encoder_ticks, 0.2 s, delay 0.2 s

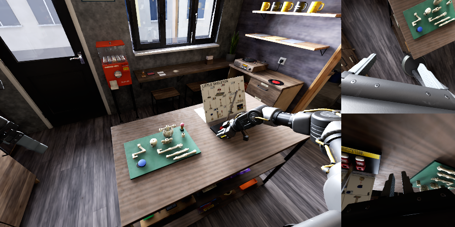R joints 73 59 -101 74 -34 8 -118, 614 -474 91, 43 28 -86, -68 73 -10, 19. L joints 144 49 -122 126 -68 24 136, 458 298 442, 23 -13 -96, -50 -86 0, 110. Torso joints 865. Base. Camera 134 -22 732, 75 -20 -63, -26 -97 0
2881,2723,900,2884,1666,2144,711,19,3689,2601,665,3476,1279,2318,3597,110,865,0,0,2048

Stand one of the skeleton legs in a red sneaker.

2963,2630,829,2866,1540,2266,511,19,3689,2601,665,3475,1280,2318,3597,110,865,0,0,2048
